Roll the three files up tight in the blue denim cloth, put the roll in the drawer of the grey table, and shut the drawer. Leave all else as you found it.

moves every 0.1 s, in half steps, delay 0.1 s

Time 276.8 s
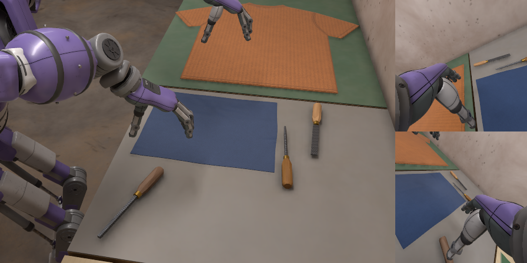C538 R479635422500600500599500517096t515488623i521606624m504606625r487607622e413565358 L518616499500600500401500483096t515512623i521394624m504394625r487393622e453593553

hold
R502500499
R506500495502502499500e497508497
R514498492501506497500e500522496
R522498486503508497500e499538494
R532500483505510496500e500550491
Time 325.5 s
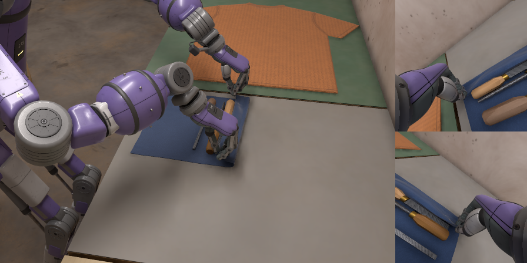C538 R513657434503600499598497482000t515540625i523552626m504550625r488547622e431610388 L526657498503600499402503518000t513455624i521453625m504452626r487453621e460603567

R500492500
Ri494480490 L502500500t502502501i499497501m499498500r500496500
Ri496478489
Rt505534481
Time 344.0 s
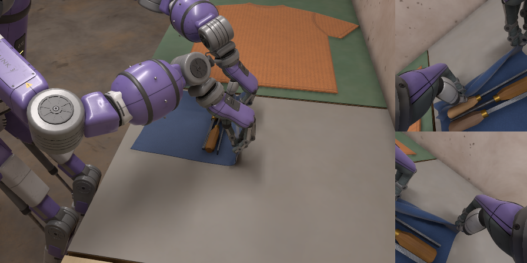C538 R523653433503600499598497482000t514543624i522552626m506553625r488547622e437607391 L526659477482598504403481517000t515464626i522450626m504452626r487453622e470603543

L514466497497500484500t502474490i498515494m501508496
L514464497497500484500t504462481i497522489m502511494
L514466497497500486500t505459479i497523488m502511494
L513468496497500486500
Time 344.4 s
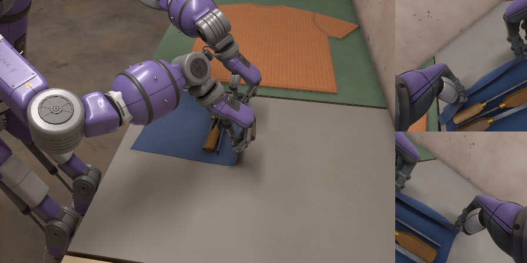C538 R523652433503600499598497482000t514543624i522552626m506553625r488547622e437606391 L530652476493600502402492518000t515463625i521450626m503455624r487453622e470602545

L512470498498500488500
L510474498498500490500
L506484501499500492500
hold
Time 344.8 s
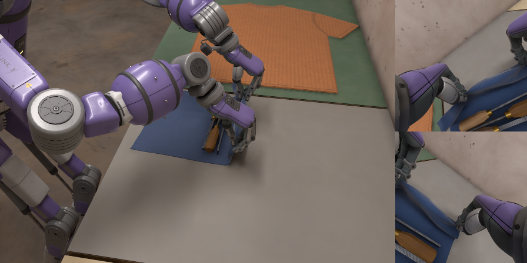C538 R523652433503600499598497482000t514543624i522552626m506553625r488547622e437606391 L532647476500600500402500518000t515462625i521449626m503455625r487453622e470601546

L500500500
hold
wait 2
R488484502 L485490505
R474466505500500502500 L467482508
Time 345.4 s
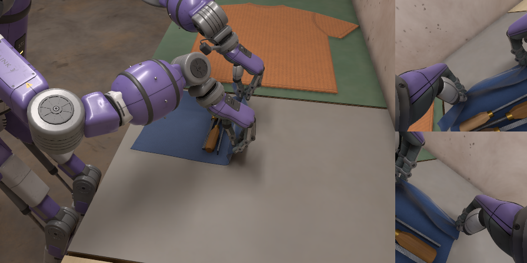C538 R522652433503600499598497482000t514543624i522552626m506553625r488547622e436606391 L532647476501600500402500518000t515462625i521449626m503455625r487453622e470601547

R465458506501500504500 L453480511e494494532
R461464509 L449488511e492496532
R457474510500500502500 L447498512e489502530
R449488511 L445506512
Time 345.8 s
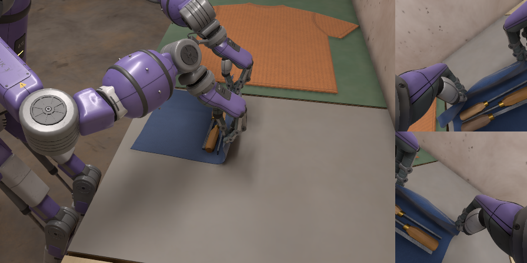C538 R515644435501600500598499482000t514543624i522552626m506553625r488547622e434604387 L522643478501600500402501518000t515462625i521449626m503455625r487453622e468600554

R441504513 L445514512
R441514513 L449522511500500500500
R445526512500500500500e475512484 L453532511500500498500
R452536513500500498500 L461536509499500496500
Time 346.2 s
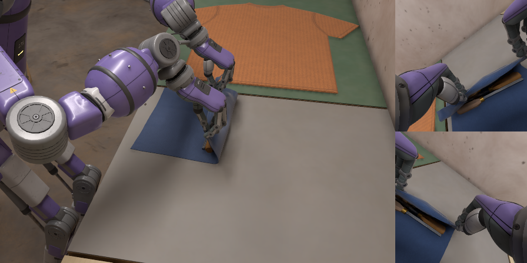C538 R503645437501600500598499482000t514543624i522552626m506553626r488547622e429607383 L511647481501600500402501518000t515462625i521449626m503455625r487453622e464604559

R459542511499500496500 L469542506
R467546508 L474544505500500498500
R478548504 L484542503
R486546503 L491540504
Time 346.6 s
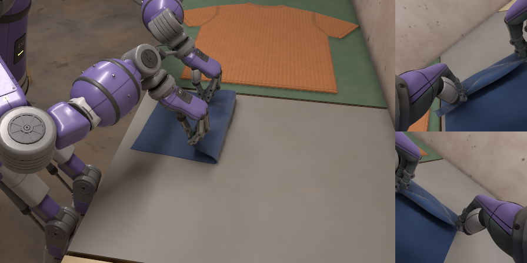C538 R495654439503600500598497482000t514543624i522552626m506553626r488547622e424612382 L504655482504600500402504518000t515462625i521449626m503455625r487453622e461609561

R492540501500500498500 L494536501e492510503
R494536501 L496532501e496506501
R498522500 L498518500
L500508500
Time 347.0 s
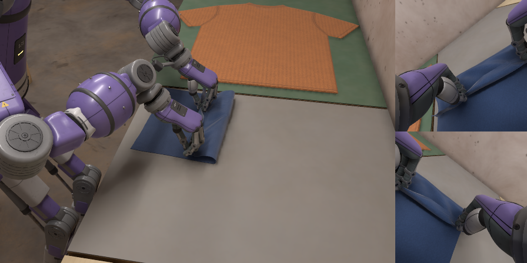C538 R493663439504600499598496482000t514543624i522552626m506553626r488547622e422615383 L503663482504600500402504518000t515462625i521449626m503455625r487453622e460611561

hold
L500500500
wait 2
R496500501i497478489m499488494r500501500 L496500501500502500500t505462480i497524488m502508495r500499500
R490500502500504500500t503519491i498491496m498498498r499509502 L490500502500504500500t503476489i499511495m501498499r499491501
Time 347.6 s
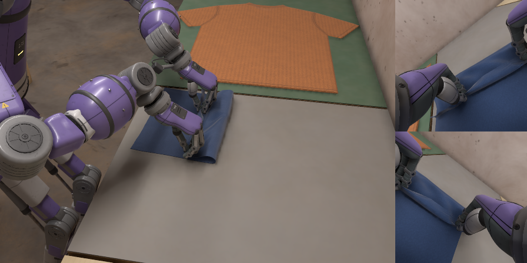C538 R493663440504600499598496482000t514543624i522552626m506553626r488547622e422615383 L503663482504600499402504518000t515462625i521449626m503455625r487453622e459611561

R488502502t501488501i499519502m498519501r498526502 L488502502500506500500t500507499i500483502m499474503r498473503
R489500504500504502500t501468501i500534500m498531500r499536501 L488500502t499528500i500465501m500466502r498467501
R488500502500504502500t502462501i499528499r500525499 L489500504500504500500t499535500i498467499m501465500r500472499
R487500504500504502500i500519498m500516499r502511498 L487500506500504502500t500525499m501476497r502486497
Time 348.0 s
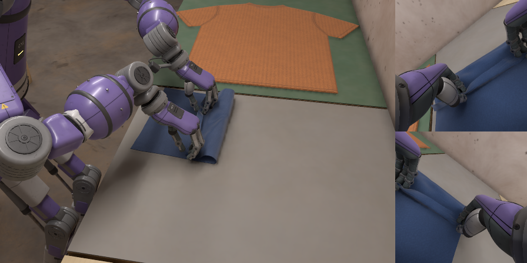C538 R491663440503600499598497479037t515524625i521576627m504576626r486577624e421615383 L501663483504600499402504521036t515477625i522425628m503428627r485424624e458611563

R479502508500504502500t500489499i500507499m500507499r501507498 L478502512500504502500t500510499m501484496r502492498
R470500516e498502500 L469500518500502502500t500502500m501490498
R463498521500500502500 L462500523501500504500m500499500
R461498521501500504500 L460498528501500504500m499505502
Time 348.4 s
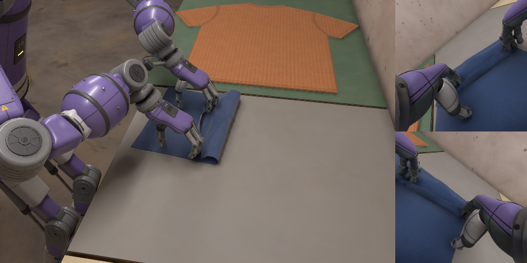C538 R486663442502600500597498477066t515507624i521587626m504587625r487587622e420616383 L496663486502600499403503523069t515494624i521413625m505407623r487413622e456610567

R458496526 L459494534
R457492530500500502500 L460490540500500502500m500504501
R454486539 L458486546
R455482543 L458482550e474474549
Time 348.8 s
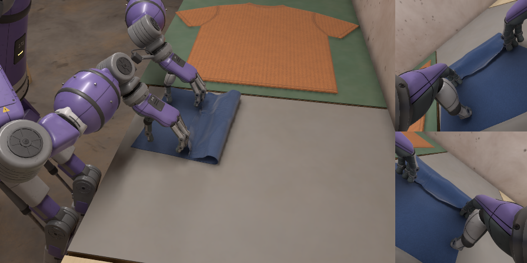C538 R477661448501600500597500477066t515507624i521587626m504587625r487587622e420619386 L487661493501600500403501523066t515493624i521413625m504413625r487412622e451608576

R459482540e514510522 L465484545e476472545
R469486528 L474488533
R484492515 L485492519
R495500505
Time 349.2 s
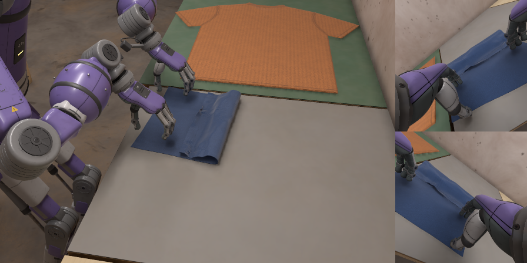C538 R469658455501600500597499477066t515507624i521587626m504587625r487587622e422621389 L480658502501600500403501523066t515493624i521413625m504413625r487412622e446604583

hold
hold
hold
hold
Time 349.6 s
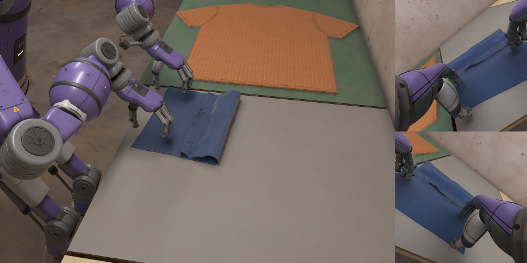C538 R469658456500600500597500477066t515507624i521587626m504587625r487587622e422621390 L480658502500600500403500523066t515493624i521413625m504413625r487412622e446604583

hold
R501518504500504500500t500504500i500498500m500497500r500497500 L511518502500506500500t500497500i500503500m500503500r500503500
R503534508500510500500t500506500i500496500m500495500r500495500 L519534503500510500500t500495500i500505500m500505500r500505500
R501538508t500506500i500496500m500495500r500495500 L515540503i500505500m500505500r500505500
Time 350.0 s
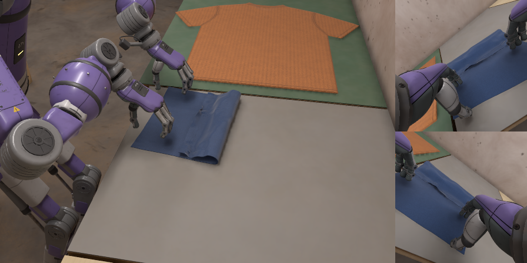C538 R469660456500600500597500475062t515508624i521586626m504586625r487586622e421623391 L481660502500600500403500526062t515492624i521415625m504415625r487414622e446604584

R500530502t500505500i500496500m500495500r500495500 L506532501t500496500i500505500m500505500r500505500
R498520500t500504500i500495500m500495500r500495500 L500520500t500496500i500505500m500505500r500505500
R498512500t500504500i500495500m500495500r500495500 L496512501t500496500i500505500m500505500r500505500
R496512501i500495500m500495500r500495500 L494512503i500505500m500505500r500505500
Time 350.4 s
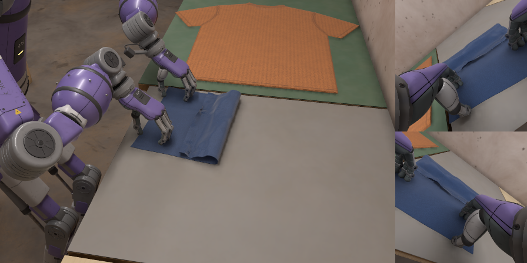C538 R469665457501600500596499472052t515513624i521581626m504580625r487579622e420625392 L483665502501600500404501527053t515488624i521420625m504421625r487421622e445605584

R494512501t500504500i500495500m500495500r500495500 L492512503t500495500i500505500m500505500r500505500
R492512499t500504500i500495500m500495500r500495500 L492512503i500505500m500505500r500505500
R490512500t500504500i500495500m500495500r500495500 L492512503t501495500i500505500m500505500r500505500
R490512500t500504500i500494500m500495500r500495500 L491512504t501495500i501505500m500505500r500505500
